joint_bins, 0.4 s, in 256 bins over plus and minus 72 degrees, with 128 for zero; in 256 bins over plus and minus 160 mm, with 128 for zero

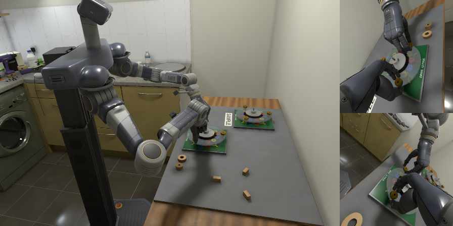R joints 44 64 -86 96 84 -64 -34, 445 -58 74, 0 -1 -100, 16 99 -1, 27, tips 14 26 124, 23 67 125, 6 68 125, -10 40 61, -21 40 56. L joints 47 65 -87 97 74 -60 -15, 482 85 75, 0 0 -100, -49 87 1, 25, tips 16 -27 123, 24 -66 125, 6 -67 125, -10 -41 57, -22 -41 51. Torso joints 614. Base. Camera 345 -1016 707, -1 89 -45, 100 -2 -6

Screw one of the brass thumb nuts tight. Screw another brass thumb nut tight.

101 136 137 91 158 88 47 72 129 128 128 128 128 128 128 128 128 127 129 130 128 128 129 122 114 128 147 63 103 221 73 127 129 129 128 127 128 128 128 128 128 129 131 129 129 131 128 128 128 128
